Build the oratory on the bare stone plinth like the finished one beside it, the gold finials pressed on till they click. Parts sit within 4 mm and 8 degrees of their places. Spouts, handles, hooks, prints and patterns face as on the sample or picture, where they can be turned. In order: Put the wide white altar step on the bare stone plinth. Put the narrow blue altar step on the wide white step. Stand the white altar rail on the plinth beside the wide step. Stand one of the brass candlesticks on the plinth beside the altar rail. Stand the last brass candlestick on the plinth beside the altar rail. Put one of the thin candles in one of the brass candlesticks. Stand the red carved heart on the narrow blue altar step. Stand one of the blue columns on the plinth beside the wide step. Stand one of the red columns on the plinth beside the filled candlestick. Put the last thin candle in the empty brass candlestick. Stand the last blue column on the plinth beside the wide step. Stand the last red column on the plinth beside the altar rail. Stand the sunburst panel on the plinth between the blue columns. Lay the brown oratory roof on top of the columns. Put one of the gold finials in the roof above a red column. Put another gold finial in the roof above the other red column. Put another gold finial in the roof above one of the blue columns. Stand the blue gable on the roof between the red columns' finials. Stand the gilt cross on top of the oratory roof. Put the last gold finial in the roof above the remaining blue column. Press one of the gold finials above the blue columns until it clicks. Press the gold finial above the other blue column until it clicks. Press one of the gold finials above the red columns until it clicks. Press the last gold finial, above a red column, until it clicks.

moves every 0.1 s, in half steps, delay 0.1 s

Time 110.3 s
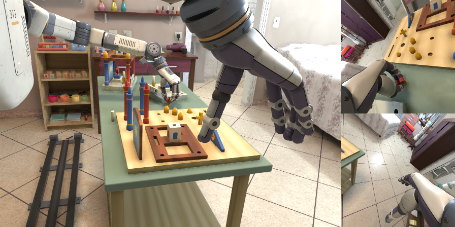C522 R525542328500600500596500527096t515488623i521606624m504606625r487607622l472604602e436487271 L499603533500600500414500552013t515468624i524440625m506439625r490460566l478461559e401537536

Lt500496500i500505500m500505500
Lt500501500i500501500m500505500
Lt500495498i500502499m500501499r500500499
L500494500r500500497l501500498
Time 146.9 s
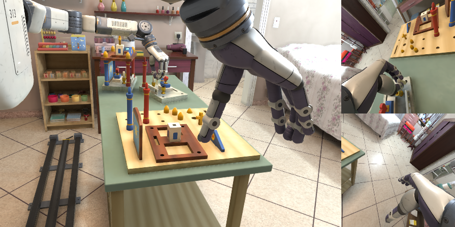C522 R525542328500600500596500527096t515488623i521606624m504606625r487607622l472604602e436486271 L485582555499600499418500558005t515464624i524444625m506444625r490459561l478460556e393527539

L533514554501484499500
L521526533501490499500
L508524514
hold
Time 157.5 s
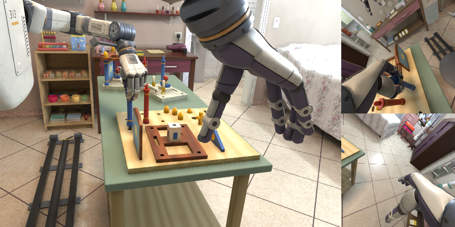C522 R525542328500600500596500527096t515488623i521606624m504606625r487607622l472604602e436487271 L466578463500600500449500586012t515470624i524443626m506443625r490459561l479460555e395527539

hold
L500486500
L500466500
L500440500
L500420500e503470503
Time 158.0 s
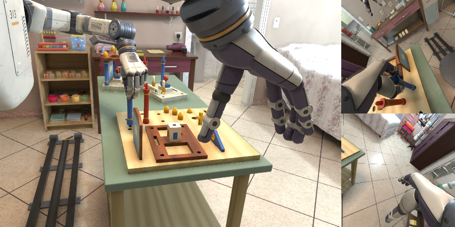C522 R525542328500600500596500527096t515488623i521606624m504606625r487607622l472604602e436487271 L466575463500600500449500586012t515470624i524443626m506443625r490459561l479460555e395526539

L500400500e511462500
L500386500i499504499
L500382500
L504382504
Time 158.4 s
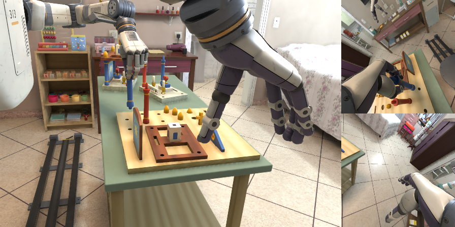C522 R525542328500600500596500527096t515488623i521606624m504606625r487607622l472604602e436487271 L466553463500600500449500586012t515471624i524443626m506443625r490459561l479460555e397518539

L512392521499492501500
L522406546500484500500
L535446574500472500500
L545486596500466500500e469492505
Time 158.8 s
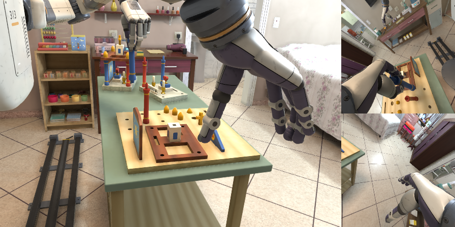C522 R525542328500600500596500527096t515488623i521606624m504606625r487607622l472604602e436487271 L469533468500600500443500582012t514471624i524444626m506443625r490459561l479460555e398514539

L549518606500462500500
L549532606500464500500
L551542601501464501500
L549544600501464501500
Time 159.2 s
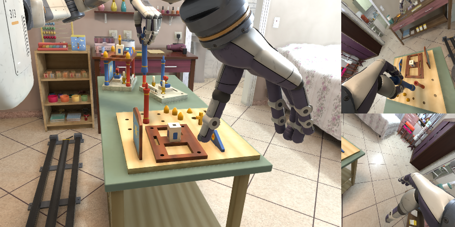C522 R525542329500600500596500527096t515488623i521606624m504606625r487607622l472604602e436486271 L478536489500600499424500565012t514471624i524444626m506443625r490459561l479460555e392515540

L549544600501462499500
L548542601501464499500
L548542601501464499500
L549542600501464499500
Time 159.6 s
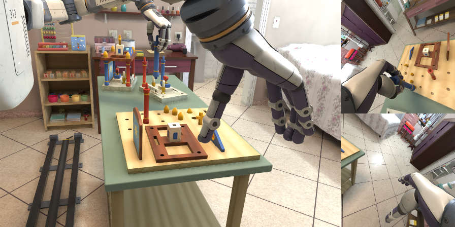C522 R525542328500600500596500527096t515488623i521606624m504606625r487607622l472604602e436486271 L487544507500600499412500547012t514471624i524444626m506443625r490459561l479460555e391517540

L549544600501462499500e513504499
L549542600501464499500e520502498
L549542600501464499500
L549542600501464499500
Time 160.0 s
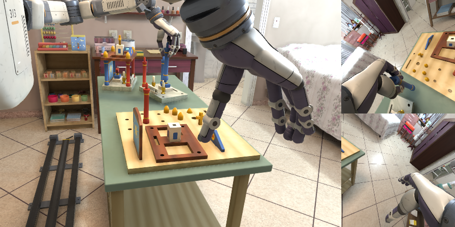C522 R525542328500600500596500527096t515488623i521606624m504606625r487607622l472604602e436486271 L497553529500600499402500520012t514471624i524444626m506443625r490459561l479460555e395518540

L551542599501462501500
L552542600501462501500
L552544597501464499500
L548548596501466499500
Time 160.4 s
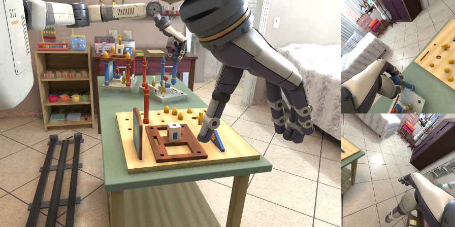C522 R525542328500600500596500527096t515488623i521606624m504606625r487607622l472604602e436486271 L507562549499600499400499495012t514471624i524444626m506443625r490459561l479460555e404521538

L541548583501470499500
L534546567501476499500
L523542541501484499500
L515536521501490499500
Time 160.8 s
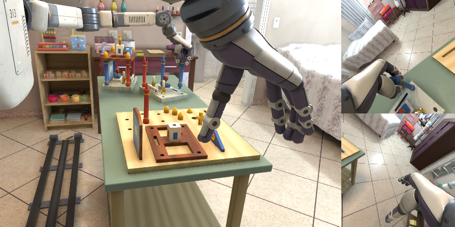C522 R525542329500600500596500527096t515488623i521606624m504606625r487607622l472604602e436486271 L514571566499600499403499476012t514471624i524444626m506443625r490459561l479460555e414524534

L506522506
hold
hold
hold
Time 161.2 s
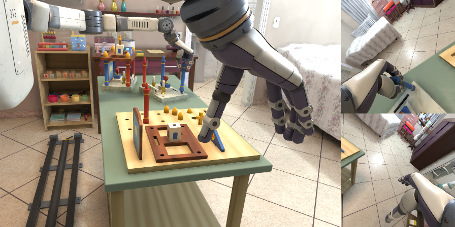C522 R525542328500600500596500527096t515488623i521606624m504606625r487607622l472604602e436486271 L515575567500600500404500473012t514471624i524444626m506443625r490459561l479460555e415526533

L506502497
L507506496
L507504496
hold
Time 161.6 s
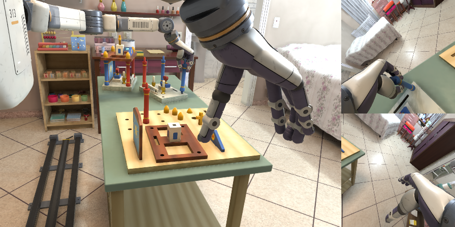C522 R525542328500600500596500527096t515488623i521606624m504606625r487607622l472604602e436486271 L516576566500600500404500473012t514471624i524444626m506443625r490459561l479460555e416526533

hold
hold
L499502499
L499504499
L499506499
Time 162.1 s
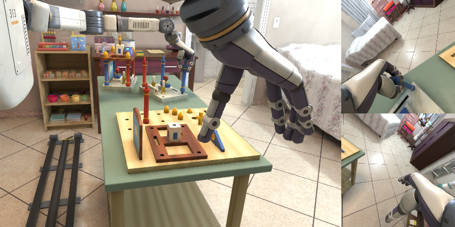C522 R525542328500600500596500527096t515488623i521606624m504606625r487607622l472604602e436486271 L516576566500600500404500473012t514471624i524444626m506443625r490459561l479460555e416526533

L499506501
L499508501e501496501
L500508500
L500504500
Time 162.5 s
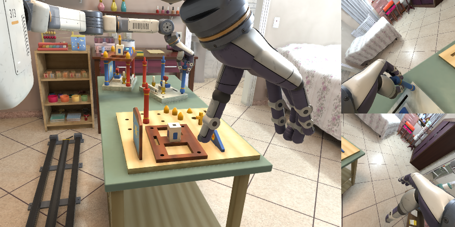C522 R525542328500600500596500527096t515488623i521606624m504606625r487607622l472604602e436486271 L516577566500600500404500473012t514471624i524444626m506443625r490459561l479460555e416526533

hold
hold
hold
L497506503
L494512506
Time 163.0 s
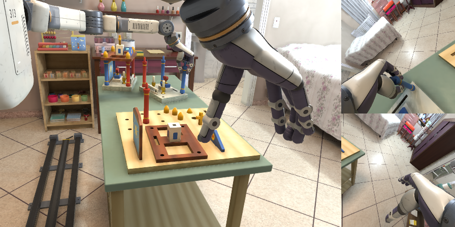C522 R525542328500600500596500527096t515488623i521606624m504606625r487607622l472604602e436486271 L516578566500600500404500473012t514471624i524444626m506443625r490459561l479460555e416526533

hold
L499504501
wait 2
Lt500498500i500502499m500501500
Lt500501500i500501500m500501500
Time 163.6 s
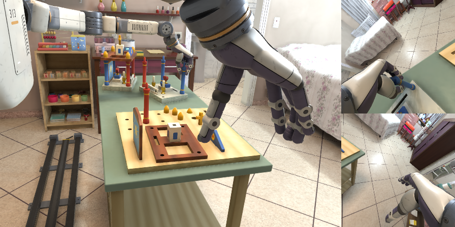C522 R525542328500600500596500527096t515488623i521606624m504606625r487607622l472604602e436486271 L515579567500600500404500473012t514471624i524444626m506444625r490459561l479460555e415526533

L500500500t500502500i500498500m500498500
Lt500504500i500495500m500495500
Lt500510500i501484500m500485500r500500501l500500501
Lt501513500i499482499m500481500r500501503l500500502
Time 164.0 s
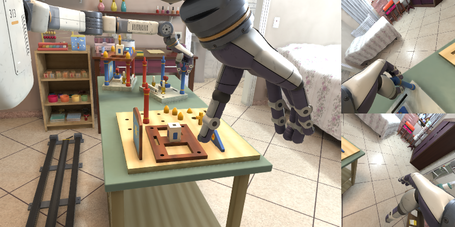C522 R525542328500600500596500527096t515488623i521606624m504606625r487607622l472604602e436486271 L515579567500600500404500473019t514474624i524441626m506440625r490459561l479460555e415526533

Lt501507500i500485499
Lm500493500r500501503l500500502
Lr500500502
Lr500500502l500500501
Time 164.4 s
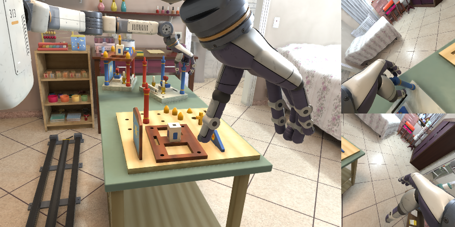C522 R525542328500600500596500527096t515488623i521606624m504606625r487607622l472604602e436486271 L515579567500600500404500473045t515483624i524423625m506423625r490460565l478460558e415526533

hold
Li500501500l500501501
L500490500
L500476500
L499454499l501500501
L499434496
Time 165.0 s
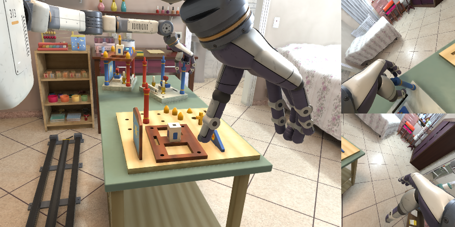C522 R525542328500600500596500527096t515488623i521606624m504606625r487607622l472604602e436486271 L516577567500600500404500473044t515483624i524424625m506423625r490460566l478461559e415526533

L493418481500504500500
L482414459500508500500
L470426434500512500500
L462450414500514500500e442480520
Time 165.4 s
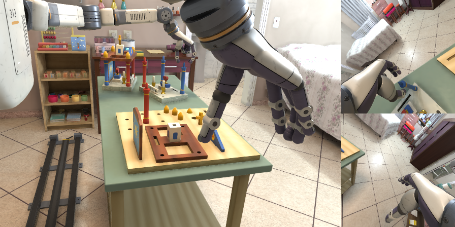C522 R525542328500600500596500527096t515488623i521606624m504606625r487607622l472604602e436486271 L513561562500600500403500476044t515483624i524424625m506423625r490460566l479461560e409520536

L457474400500516500500e443484519
L455492396499518501500
L457502395499520501500
L457508392499520501500
